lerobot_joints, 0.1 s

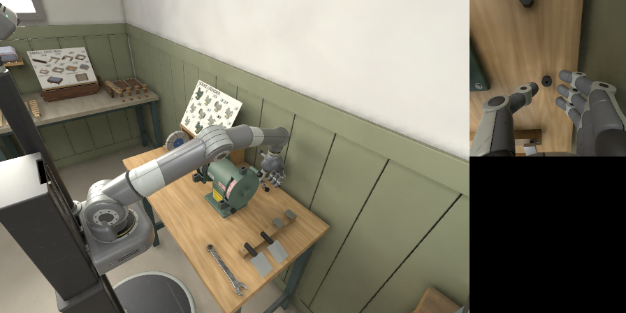R joints 19 61 32 59 -53 80 -7, 773 -50 57, -1 0 -100, 99 -10 -1, 36, tips 0 -30 176, 30 29 178, 0 28 178, -30 28 178. Torso joints 761. Base. Camera 34 -645 882, 52 62 -58, 79 -61 5
{"j1.pos": 19.0, "j2.pos": 61.1, "j3.pos": 31.8, "j4.pos": 58.9, "j5.pos": -52.9, "j6.pos": 80.2, "j7.pos": -6.6, "grip.pos": 23, "thumb_x.pos": 0.0, "thumb_y.pos": -30.5, "thumb_z.pos": 175.9, "index_x.pos": 30.3, "index_y.pos": 29.0, "index_z.pos": 177.6, "middle_x.pos": 0.0, "middle_y.pos": 28.4, "middle_z.pos": 178.1, "ring_x.pos": -30.3, "ring_y.pos": 28.4, "ring_z.pos": 177.9, "t1.pos": 760.7, "forward.pos": 0.0, "left.pos": 0.0, "turn_left.pos": 0.0}

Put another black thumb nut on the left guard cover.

{"j1.pos": 19.0, "j2.pos": 60.6, "j3.pos": 31.3, "j4.pos": 59.6, "j5.pos": -52.1, "j6.pos": 79.0, "j7.pos": -2.2, "grip.pos": 23, "thumb_x.pos": 0.0, "thumb_y.pos": -30.2, "thumb_z.pos": 175.3, "index_x.pos": 30.3, "index_y.pos": 29.1, "index_z.pos": 177.6, "middle_x.pos": 0.0, "middle_y.pos": 28.1, "middle_z.pos": 178.5, "ring_x.pos": -30.3, "ring_y.pos": 28.4, "ring_z.pos": 177.8, "t1.pos": 760.7, "forward.pos": 0.1, "left.pos": 0.0, "turn_left.pos": 0.0}
